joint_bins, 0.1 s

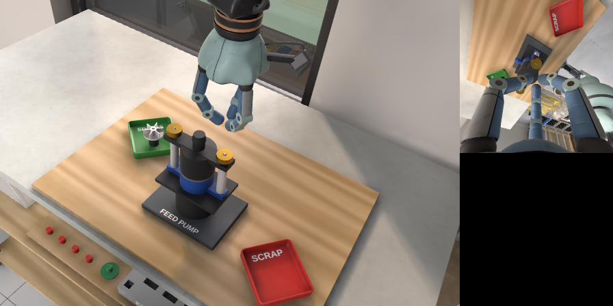R joints 28 12 83 6 74 159, 436 -220 274, 1 0 -100, -99 15 -1, 9, tips 0 -14 145, 10 6 144, -10 6 144. Torso joints 166. Camera -19 -392 689, 67 24 -71, 41 -91 9

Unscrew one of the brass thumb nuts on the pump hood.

128 129 128 128 128 131 37 128 128 128 128 128 128 128 128 128 128
